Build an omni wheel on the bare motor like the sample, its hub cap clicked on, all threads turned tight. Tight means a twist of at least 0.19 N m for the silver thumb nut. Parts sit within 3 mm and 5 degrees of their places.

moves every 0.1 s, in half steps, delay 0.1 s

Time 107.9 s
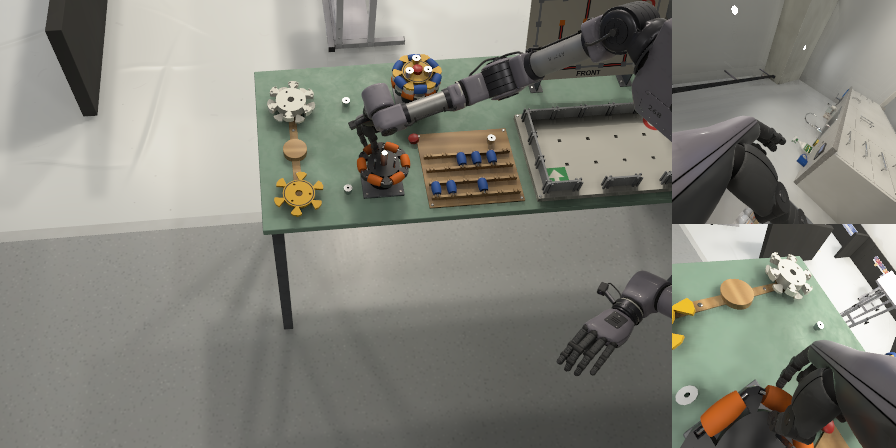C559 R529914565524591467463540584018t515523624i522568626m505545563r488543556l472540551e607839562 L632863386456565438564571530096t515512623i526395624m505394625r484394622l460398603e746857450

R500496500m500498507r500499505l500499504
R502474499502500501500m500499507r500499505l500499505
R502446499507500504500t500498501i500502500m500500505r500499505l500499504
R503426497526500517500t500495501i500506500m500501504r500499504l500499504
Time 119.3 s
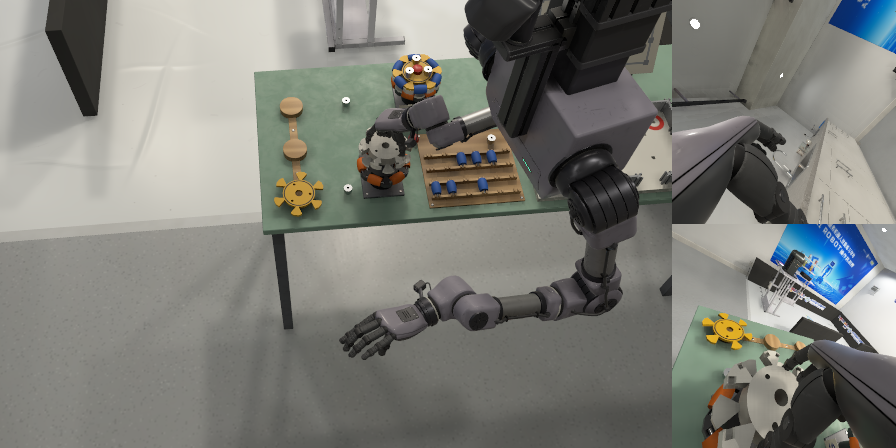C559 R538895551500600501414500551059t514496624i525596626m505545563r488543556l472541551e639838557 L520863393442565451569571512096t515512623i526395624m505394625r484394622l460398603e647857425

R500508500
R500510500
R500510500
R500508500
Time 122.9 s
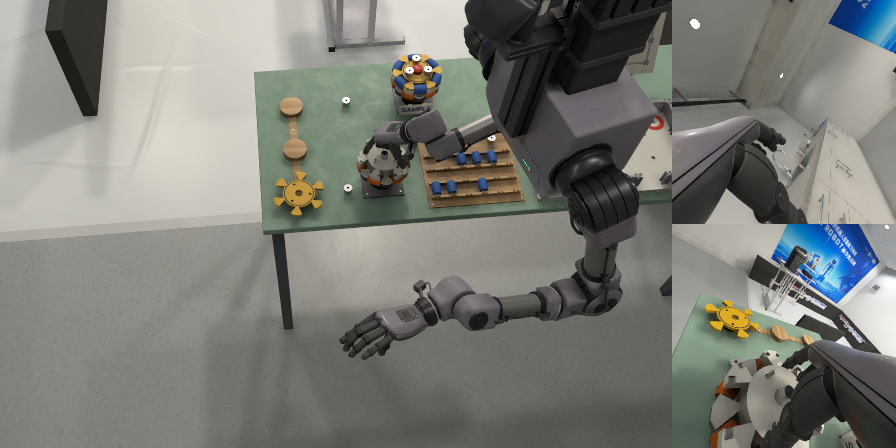C559 R538908551500600501414499550069t514489623i526602625m505545563r488543556l472540551e637840556 L520863393442565451569571512096t515512623i526395624m505394625r484394622l460398603e647857425

R501454502t501505501i500495500m500499509r500498508l501498507
R500438500t501509501i499492500r500499506
R498432501t501512501i499490500
R500438500497500499500t500510501
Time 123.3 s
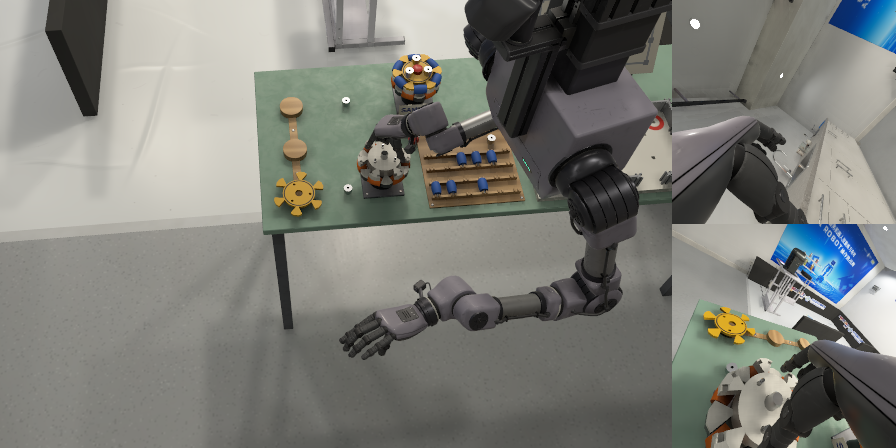C559 R538899551500600501414499550062t515493624i525597627m505543573r489540565l473538558e638838557 L520863393442565451569571512096t515512623i526395624m505394625r484394622l460398603e647857425

R500458500t500506499i500495499l500500501
R500480500t499503498i499493499
Rt500505499i499491500
Rt500508500i499490500
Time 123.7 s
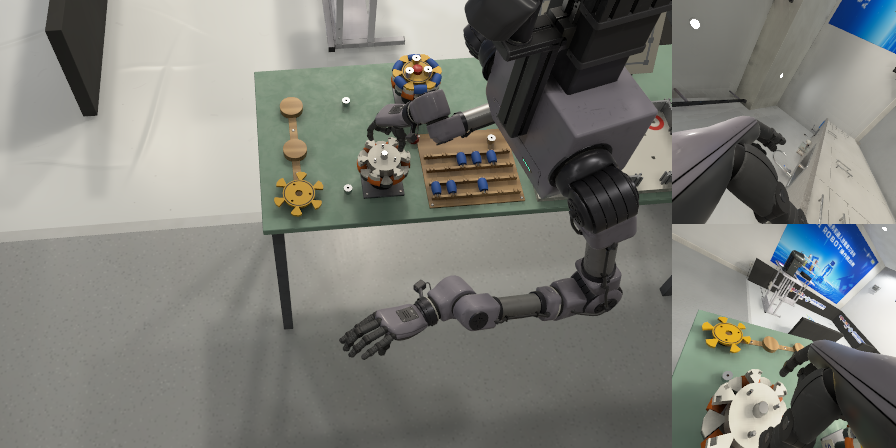C559 R538890551500600500414500550047t515504625i524588626m505543574r489540566l473538560e639837558 L520863393442565451569571512096t515512623i526395624m505394625r484394622l460398603e647857425

Rt500510500i499489500
Rt500511500i499489500
Rt500510500i500495500
Rt500508500i500495500
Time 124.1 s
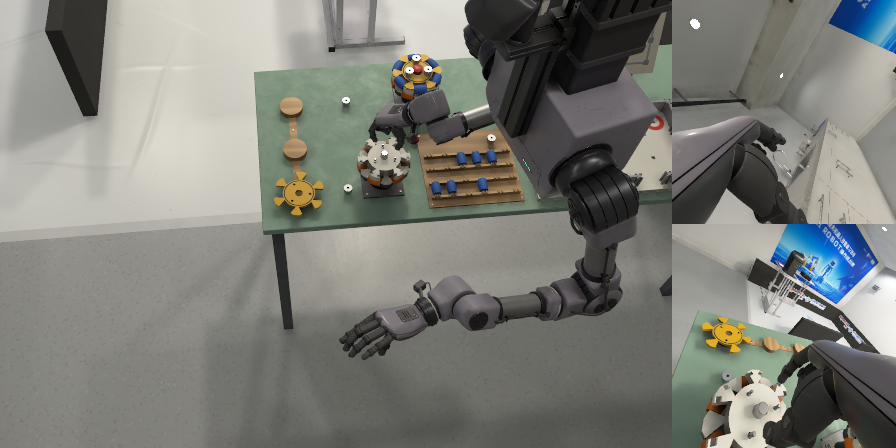C559 R538890551500600500414500550030t515514624i523575626m505543574r489540566l473538560e639837558 L520863393442565451569571512096t515512623i526395624m505394625r484394622l460398603e647857425

Rt500499500i500496499
Rt501507498i499486497m500500498r500500498l500500498
Rt500501500i500499500m500500501r500499500l500499500 B497501498
Rt500502500i500501501m500500501r500500501l500499500 B488505493
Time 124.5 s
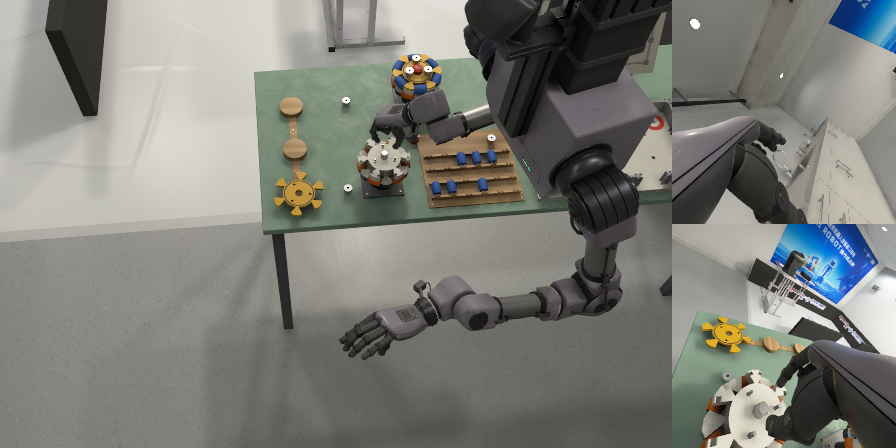C559 R538890551500600500414500550021t515520624i522567625m505543574r489540566l473538559e639837558 L520863393442565451569571512096t515512623i526395624m505394625r484394622l460398603e647857425

Rt500509499i500496499m500500499r500500499l500500499 B476510485
Rt499501500i500503500m500501500r500500501l500501500 B465515477
Rm500500501 B455519470
Rt500496501m500500501r500500501l500500501 B446523465
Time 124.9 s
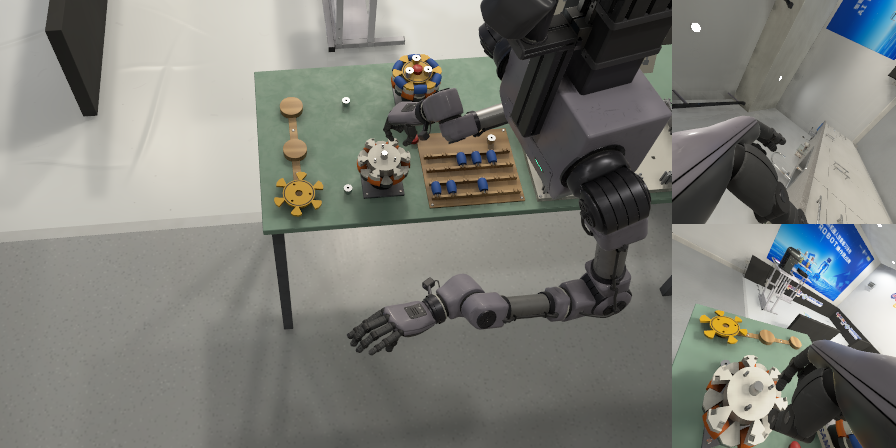C559 R549890554500600500416500554012t515527623i522564624m505544573r489540565l473537558e651837556 L525863396440565454570571510096t515512623i526395624m505394625r484394622l460398603e654857424

B441525461
B439527460
B440526460
B444524463
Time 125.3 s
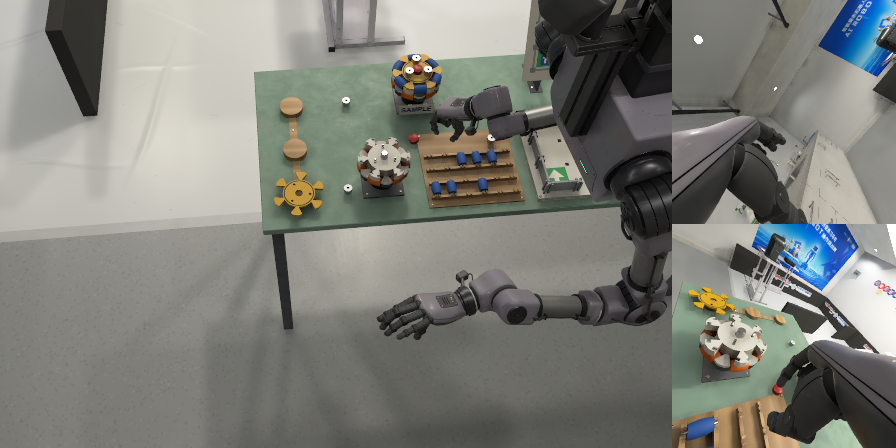C559 R583890559500600500422500563019t515523624i523570625m505544574r489540566l473538559e684837550 L542863405435565460570571502096t515512623i526395624m505394625r484394622l460398603e672857418

B450522466
B458519471
B467514478
B479509486
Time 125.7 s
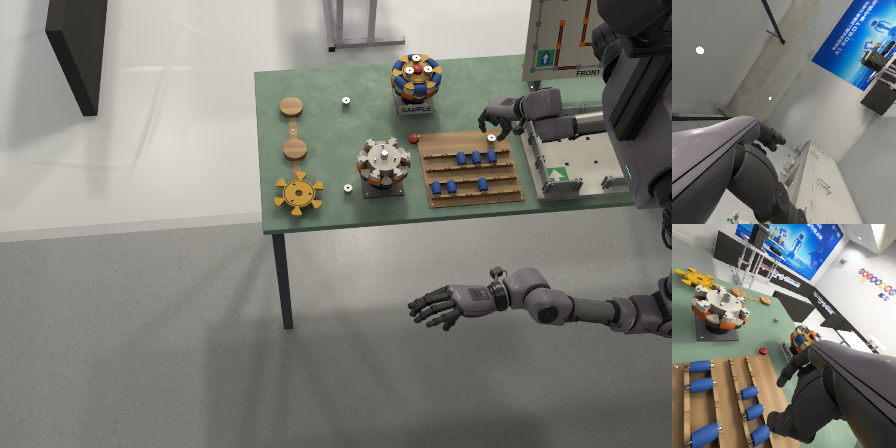C559 R614890560500600500429500570019t515523624i523570625m505544574r489540566l473538559e713837542 L558863410432565467570571495096t515512623i526395624m505394625r484394622l460398603e689857411

B491503494
hold
hold
hold
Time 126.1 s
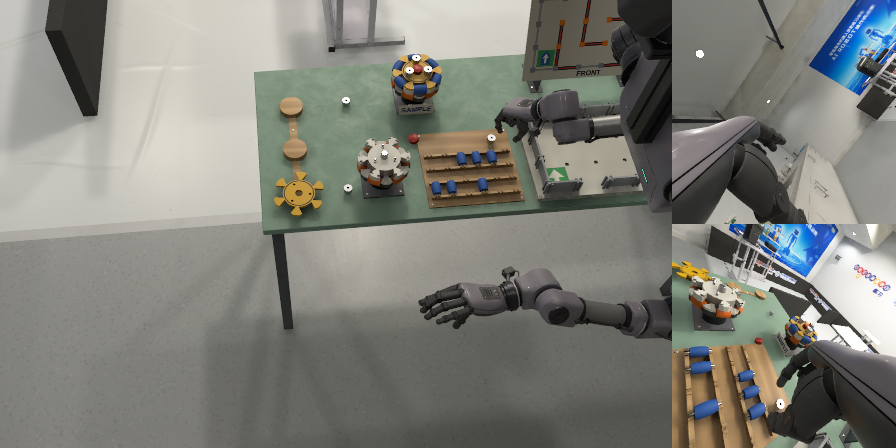C559 R622890560500600500430500572019t515523624i523570625m505544574r489540566l473538559e721837539 L562863412431565469570571493096t515512623i526395624m505394625r484394622l460398603e693857409

hold
hold
hold
R486512492500492500500
